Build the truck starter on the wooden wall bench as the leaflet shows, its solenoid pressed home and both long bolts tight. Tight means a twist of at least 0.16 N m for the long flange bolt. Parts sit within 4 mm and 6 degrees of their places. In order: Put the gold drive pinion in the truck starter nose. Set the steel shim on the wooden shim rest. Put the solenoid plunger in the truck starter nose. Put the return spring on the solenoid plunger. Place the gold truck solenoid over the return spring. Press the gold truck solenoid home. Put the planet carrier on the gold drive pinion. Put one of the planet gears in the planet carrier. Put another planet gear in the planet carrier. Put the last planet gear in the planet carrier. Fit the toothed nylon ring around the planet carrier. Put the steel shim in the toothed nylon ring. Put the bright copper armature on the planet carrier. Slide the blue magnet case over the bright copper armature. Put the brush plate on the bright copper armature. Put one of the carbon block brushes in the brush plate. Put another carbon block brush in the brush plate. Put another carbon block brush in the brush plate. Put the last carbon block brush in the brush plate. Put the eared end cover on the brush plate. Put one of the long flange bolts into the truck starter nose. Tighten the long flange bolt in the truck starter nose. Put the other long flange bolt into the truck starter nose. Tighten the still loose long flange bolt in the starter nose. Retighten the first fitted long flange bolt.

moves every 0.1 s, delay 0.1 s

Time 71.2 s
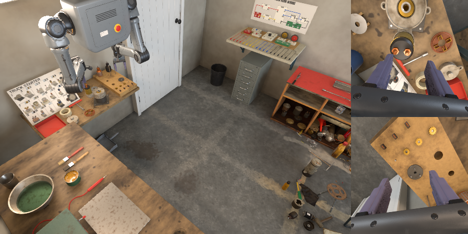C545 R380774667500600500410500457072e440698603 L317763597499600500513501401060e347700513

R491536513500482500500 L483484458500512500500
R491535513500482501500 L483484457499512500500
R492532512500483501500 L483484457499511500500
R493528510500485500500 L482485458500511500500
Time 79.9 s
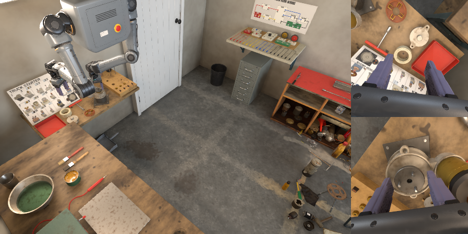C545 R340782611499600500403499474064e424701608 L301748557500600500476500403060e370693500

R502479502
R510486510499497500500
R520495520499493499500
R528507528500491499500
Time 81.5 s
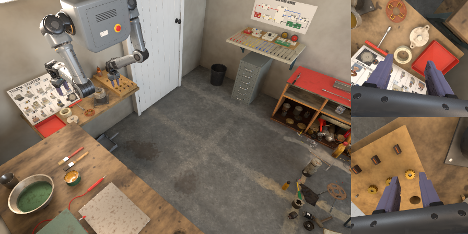C545 R369798642500600500418500443036e440699606 L301748557500600501476500403060e370693500

hold
hold
R500507498500499500500
R500513497
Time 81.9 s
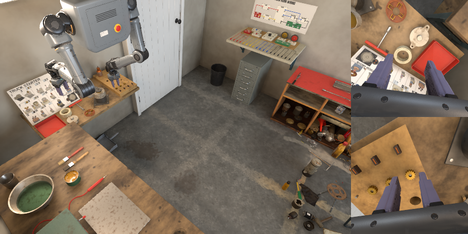C545 R369799642500600500418500443036e439699606 L301748557500600501476500403060e370693500

R499514498
R499512499
hold
R500502500
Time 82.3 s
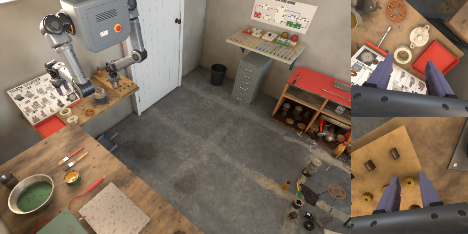C545 R369804641500600500418500443036e437700607 L301748557500600501476500403060e370693500

R500500500501500500464
hold
hold
hold
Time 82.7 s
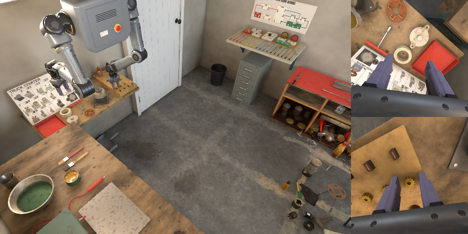C545 R369804642500600501418500443036e437700607 L301748557500600500476500403060e370693500

hold
hold
hold
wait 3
R500495500
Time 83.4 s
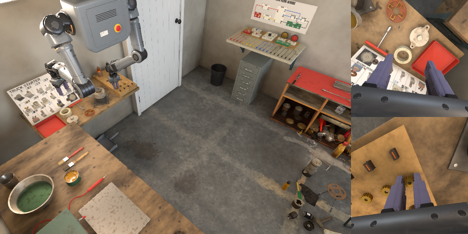C545 R369804641500600501418500443019e437700607 L301748557500600501476500403060e370693500

R500488500
R500483499
R498481497500499500500
R489478487500497500500
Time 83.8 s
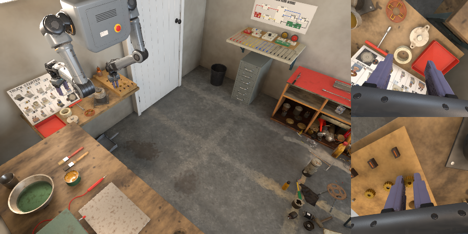C545 R369800641500600501418500443019e439699607 L301748557500600501476500403060e370693500

R479476476500496500500
R472475468500495500500
R470474466500494500500
R470473466500494500500
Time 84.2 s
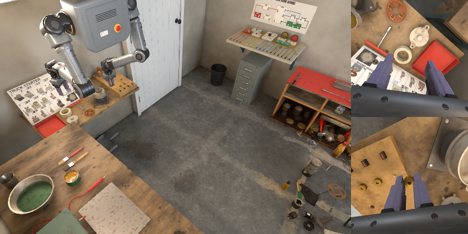C545 R361789632500600501422500438019e441699609 L301748557500600500476500403060e370693500

R471474466500495500500
R474477469500495500500
R478482474500495500500
R485492483
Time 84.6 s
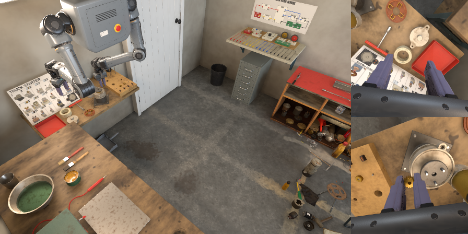C545 R349778617500600501427501432019e435701616 L301748557500600500476500403060e370693500

R492502491499499500500
R497506496
R499505498
hold
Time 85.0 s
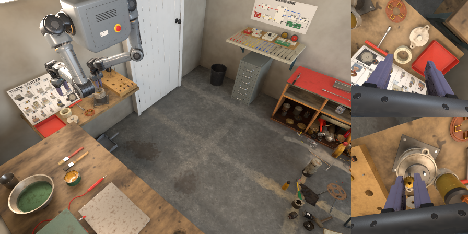C545 R344777612500600501429500429019e430701616 L301748557500600500476500403060e370693500

hold
hold
R500503501
R500507502501501499500
R500507501
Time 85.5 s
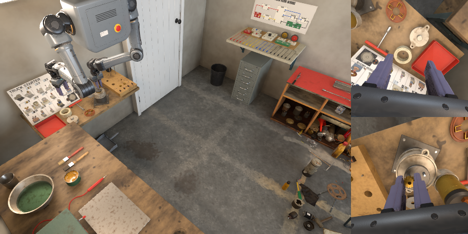C545 R344779612500600501429501430019e430701615 L301748557500600500476500403060e370693500

R500506501500500500500
R501506500
R500506500
R499506500
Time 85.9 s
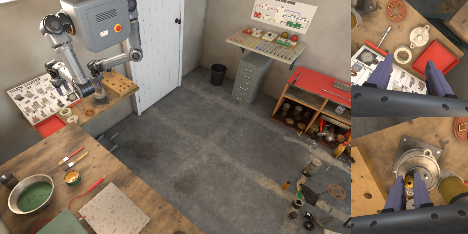C545 R344782612500600501429501430019e429701614 L301748557500600500476500403060e370693500

R500505500
R500503500
hold
hold
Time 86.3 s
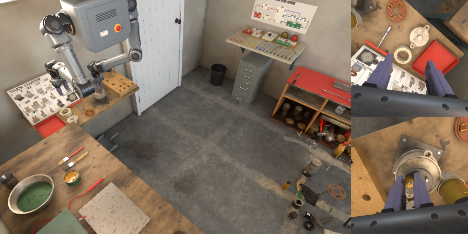C545 R344783612500600501429501430019e429701613 L301748557500600501476500403060e370693500

R500501500500500500510
hold
hold
hold
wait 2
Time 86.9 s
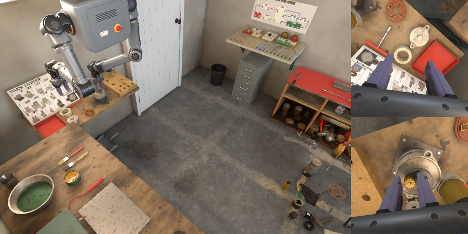C545 R344784612500600501429501430029e429701613 L301748557500600501476500403060e370693500

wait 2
R500493500
R500487500500500500508
R501483502
R504483505
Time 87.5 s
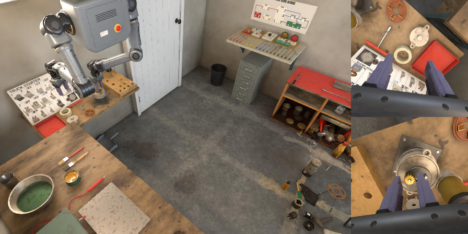C545 R344779613500600501429501430029e430701616 L301748557500600501476500403060e370693500

R514494516500499500500
R525507528500497500500
R531514536500497500500
R532515538500497500500
